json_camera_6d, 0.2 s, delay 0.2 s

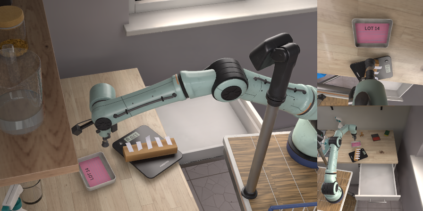R -176 130 1484, -4 75 66, -65 -52 55, 40. Camera 1369, 4 -75 -66
{"arm": {"position": [-0.176, 0.130, 1.484], "rotation": [-0.757, 0.412, -0.508, -0.653, -0.520, 0.551], "gripper": 0.040}}

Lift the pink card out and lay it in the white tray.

{"done": true}
